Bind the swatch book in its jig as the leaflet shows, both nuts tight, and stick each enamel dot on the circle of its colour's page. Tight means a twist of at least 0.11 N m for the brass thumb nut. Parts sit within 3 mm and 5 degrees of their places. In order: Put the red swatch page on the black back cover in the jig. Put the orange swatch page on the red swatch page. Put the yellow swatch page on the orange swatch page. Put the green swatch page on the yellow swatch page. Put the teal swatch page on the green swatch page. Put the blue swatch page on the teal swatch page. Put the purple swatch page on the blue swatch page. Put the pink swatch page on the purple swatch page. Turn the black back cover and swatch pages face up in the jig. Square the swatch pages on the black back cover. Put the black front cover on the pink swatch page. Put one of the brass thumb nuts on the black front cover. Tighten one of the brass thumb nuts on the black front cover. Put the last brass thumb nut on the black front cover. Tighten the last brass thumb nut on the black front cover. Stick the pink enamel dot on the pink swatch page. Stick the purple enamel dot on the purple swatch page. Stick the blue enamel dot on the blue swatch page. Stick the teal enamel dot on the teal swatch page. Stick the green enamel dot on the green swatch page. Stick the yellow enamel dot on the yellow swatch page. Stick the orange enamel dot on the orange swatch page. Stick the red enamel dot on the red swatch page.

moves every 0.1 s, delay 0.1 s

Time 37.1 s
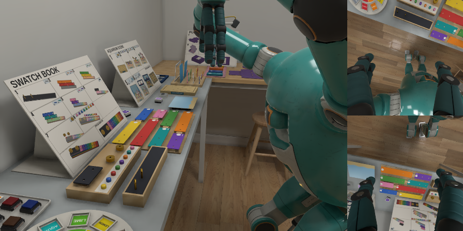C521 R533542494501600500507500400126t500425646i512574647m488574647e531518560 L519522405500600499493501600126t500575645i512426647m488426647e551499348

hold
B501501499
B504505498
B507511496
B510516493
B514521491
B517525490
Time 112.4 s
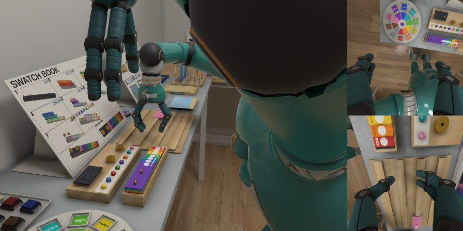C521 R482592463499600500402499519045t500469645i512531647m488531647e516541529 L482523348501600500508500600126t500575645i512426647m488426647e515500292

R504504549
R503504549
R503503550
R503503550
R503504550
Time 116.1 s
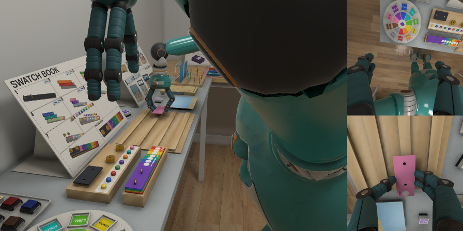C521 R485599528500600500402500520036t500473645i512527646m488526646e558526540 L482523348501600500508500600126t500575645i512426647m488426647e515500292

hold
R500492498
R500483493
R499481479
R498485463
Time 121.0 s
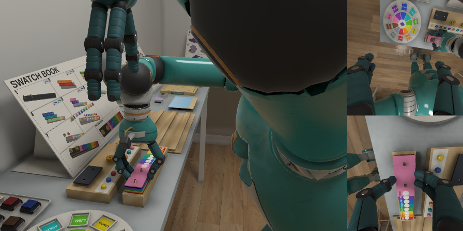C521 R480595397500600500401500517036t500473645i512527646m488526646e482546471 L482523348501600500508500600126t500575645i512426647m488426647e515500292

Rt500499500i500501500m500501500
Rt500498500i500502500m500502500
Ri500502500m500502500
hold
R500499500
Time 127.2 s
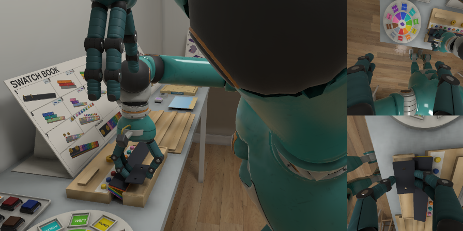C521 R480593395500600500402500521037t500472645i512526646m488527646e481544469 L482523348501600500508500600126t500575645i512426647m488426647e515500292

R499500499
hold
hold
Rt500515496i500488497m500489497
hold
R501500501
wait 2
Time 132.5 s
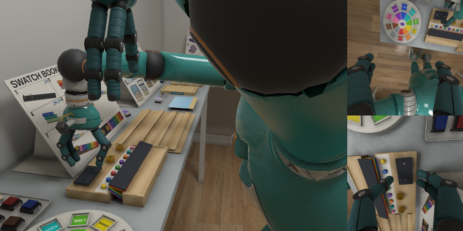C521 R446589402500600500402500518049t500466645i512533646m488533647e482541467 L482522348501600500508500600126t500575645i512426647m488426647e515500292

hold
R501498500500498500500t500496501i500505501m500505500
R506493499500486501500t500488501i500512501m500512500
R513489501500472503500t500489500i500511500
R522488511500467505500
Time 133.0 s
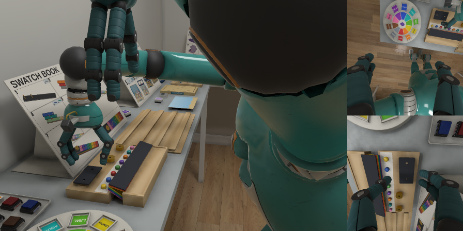C521 R448587402498600499400498503064t500459646i512540647m488540647e482541468 L482523348501600500508500600126t500575645i512426647m488426647e515500292

R529490524500466506500
R531494533498466507500
R531499539497466506500
R531501541497467505500
R531501541496467505500e530505558
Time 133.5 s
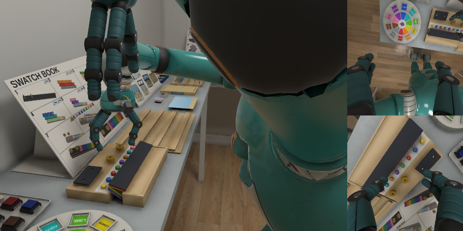C521 R464584418488599491420485442073t500454645i512545646m488544647e487541491 L482523348501600500508500600126t500575645i512426647m488426647e515500292

R530502540495466504500
R527504538495466503500
R519510527496466501500
R510517516498468500500
R504518506499481500500
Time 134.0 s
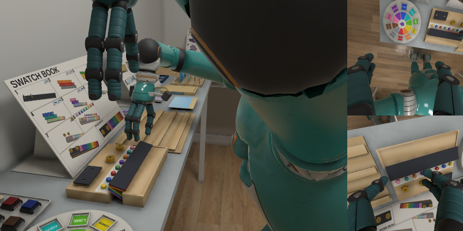C521 R477587436493597475472474408073t500454645i512545646m488544647e504546519 L483523348501600500508500600126t500575645i512426647m488426647e515500292

R501516501500494500500
R500514500
R500511500
R500505500
hold
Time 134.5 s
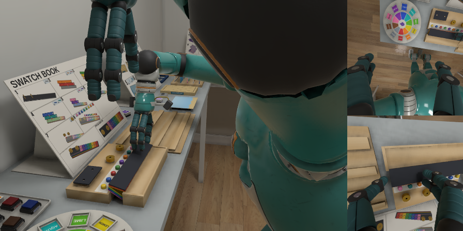C521 R478594437495597474482474405073t500454645i512545646m488544647e506551521 L482523348501600500508500600126t500575645i512426647m488426647e515500292

hold
R499500498
R499500496
R499500495
R499500495
R499500496
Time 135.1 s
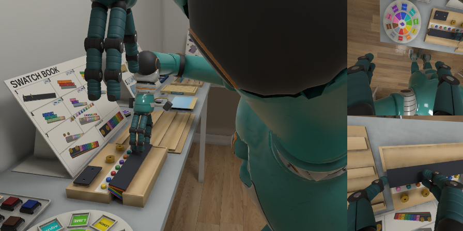C521 R478595436495597474482474405073t500454645i512545646m488544647e505551520 L482523348501600500508500600126t500575645i512426647m488426647e515500292

R499500495
R499500495
R499501495
R499501495
R499500495t500502501
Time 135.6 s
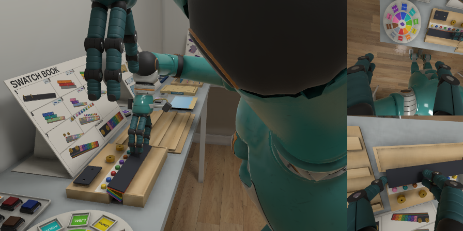C521 R477595433495597474482474405074t500453645i512545646m488544647e503552518 L482523348501600500508500600126t500575645i512426647m488426647e515500292

R499500495
R499500495
Rt500502500
hold
hold
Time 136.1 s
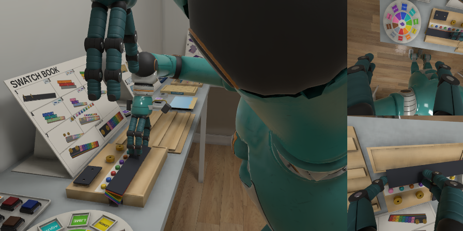C521 R477595431495597475482474405074t500454646i512545646m488544647e501552516 L482523348501600500508500600126t500575645i512426647m488426647e515500292

R499500498
R499500495
R499500494
R498500494
R498500494
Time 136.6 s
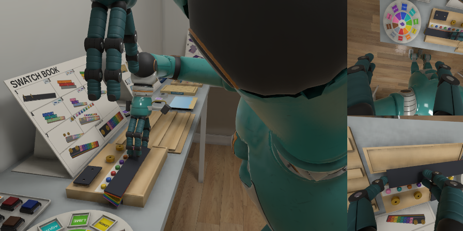C521 R476595429495597474482474405073t500454646i512545646m488544647e500552515 L482523348501600500508500600126t500575645i512426647m488426647e515500292

R499500495t500501499
R499501495e497497496
R499501494
R499500494
R499500495
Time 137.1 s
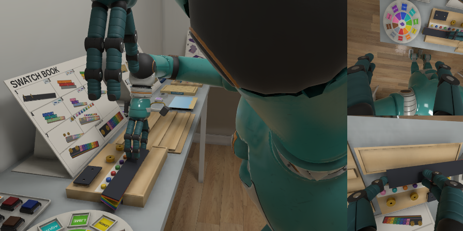C521 R476595426495597474482474405073t500454645i512545646m488544647e498552512 L482523348501600500508500600126t500575645i512426647m488426647e515500292

R499500495
R499500494
R499500494t500500501
R499500495
hold
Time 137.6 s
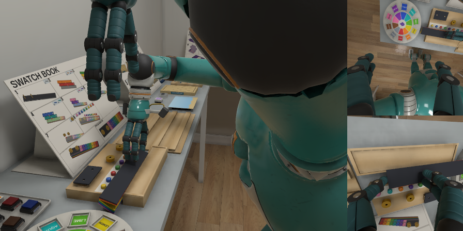C521 R475595423495597474482474405074t500453645i512545646m488544647e496552509 L482523348501600500508500600126t500575645i512426647m488426647e515500292

hold
Rt500502500
hold
R500499500
R500495501
R500490502501500499500t500502500
R501483502504500499500
R501477501507500499500t500504500i500496500m500496500
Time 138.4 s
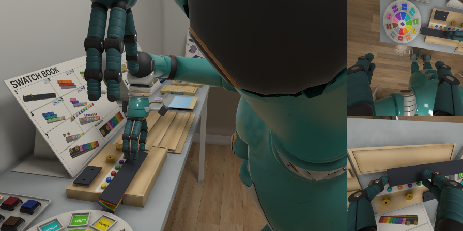C521 R475593423496597475482475405073t500454646i512545646m488544647e495551509 L482523348501600500508500600126t500575645i512426647m488426647e515500292

R500477499511500498500t500512500i500488500m500488500
R500479498514500497500i500488500
R500482498513500497500t500512500i500488500m500488500
R500486499510500498500t500504499i500497500m500496499e493479482
R500493500506500499500t500514496i500489498m500489497e497483489
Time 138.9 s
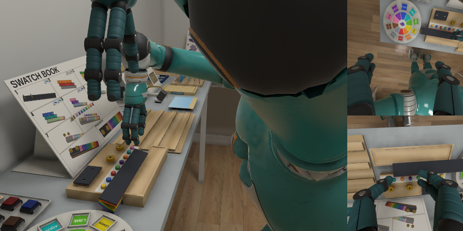C521 R475581424499600495482495402049t500466646i512533647m488533647e490541498 L482523348501600500508500600126t500575645i512426647m488426647e515500292

R500497500t500502500i500498500m500498500
Rt500511498i500492499m500492499
R500500500t500496502i500501501m500502501
B500500501
Rm500503501 B499498506
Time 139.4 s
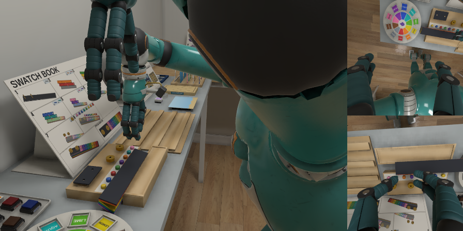C521 R475579424500600500482500402031t500477644i512525646m488525646e489536495 L482523348501600500508500600126t500575645i512426647m488426647e515500292

B498495517
B496492530
B495488542
B494485552
B493483560
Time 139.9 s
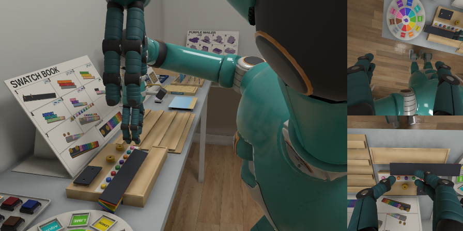C521 R476579418500600500490500401039t500471646i512527647m488528647e483536490 L489523343501600500500500600126t500575645i512426647m488426647e526500290

B492481566
B491480571
B491479575
B492479575
B492479573
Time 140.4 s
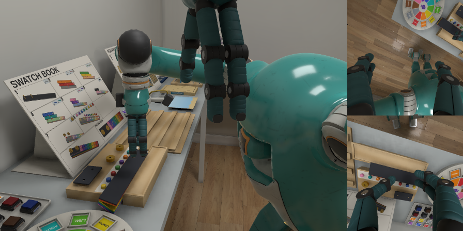C521 R480579400500600500516500401039t500471646i512527647m488528647e468536472 L512523332501600500474500597126t500575645i512426647m488426647e562500290

L499500500500500500500 B492480570
B493482565
L500500500 B493484557
B494487547
B496490537
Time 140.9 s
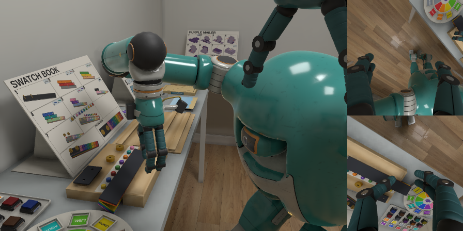C521 R488579385500600500541500409039t500471646i512527647m488528647e459536451 L537523327500600500450500587126t500575645i512426647m488426647e596500299

B497493526
B498496514
hold
hold
hold
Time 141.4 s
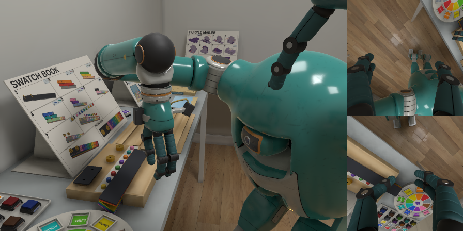C521 R492579380500600500549500413039t500471646i512527647m488528647e457536444 L546523327500600500443500582126t500575645i512426647m488426647e607500304

hold
hold
R494500501498494498500t500504500i500496500m500496500
R488500501497487496500t500504499i500497499m500497499
R485500501496484495500t500513497i500490498m500490498
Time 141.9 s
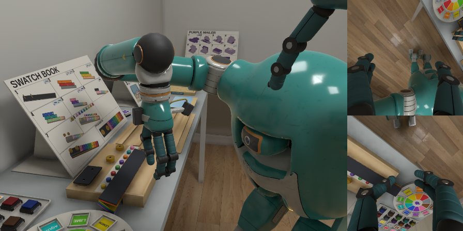C521 R491579380501600499552498414038t500472646i512527647m488527647e456537445 L546523327501600500443500582126t500575645i512426647m488426647e607500304

R484501500496483494500t500504499i500498499m500497499
R484500501496483494500t500509498i500493499m500493499
R484500501496483495500t500495501i500503501m500502501
R484500501496483495500
R485501501496483494500t500494502
